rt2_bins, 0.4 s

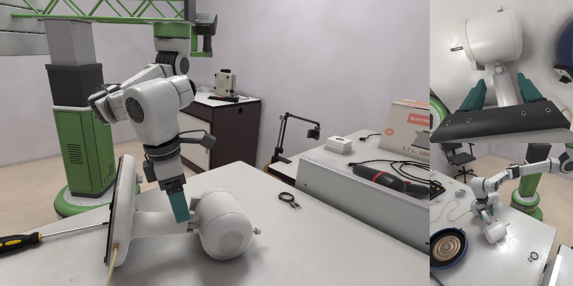R 501 -589 126, 20 8 -98, 37 -93 0, 68. Camera 614 -1026 442, -9 93 -36, 99 11 4

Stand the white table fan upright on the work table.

0 137 133 85 128 130 128 87
